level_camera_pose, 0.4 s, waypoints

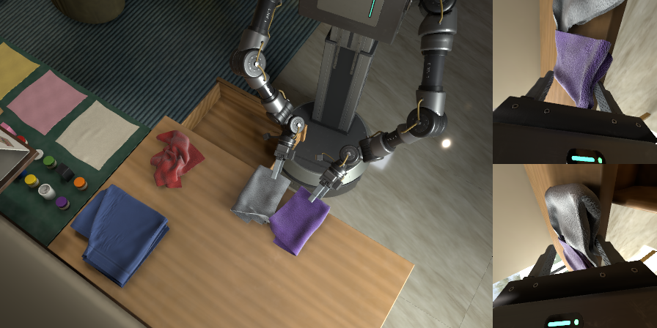R 69 1634 785, -32 47 -82, 17 88 44, 76. L 211 1634 686, -62 47 -63, 34 88 33, 76. Base. Camera 2482, -2 89 46, 100 3 0
R517909446468547418517588544076 L553909421438547437534588533076 B500500500

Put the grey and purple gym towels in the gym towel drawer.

R516907445 L552907420438547437534588533076
